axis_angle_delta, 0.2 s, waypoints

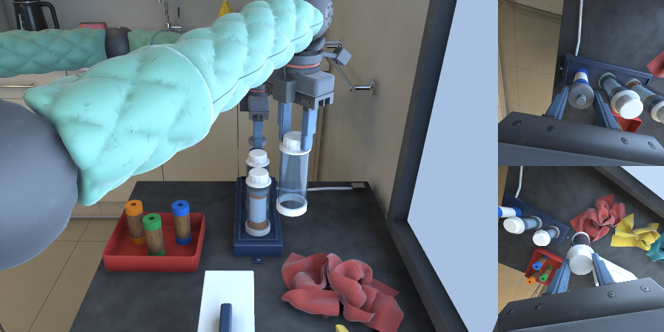R 887 -21 1104, 0 0 -100, 60 -80 0, 41. L 857 284 963, -1 0 -100, -9 -100 0, 46. Camera 743 -679 1416, 8 87 -48, 100 -9 0

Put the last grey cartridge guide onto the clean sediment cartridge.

right position: 0.0 0.0 0.0; gripper: 3.1
left position: 0.0 0.0 -2.2; rotation: -0.21 -0.98 -0.03 0.4; gripper: 3.6
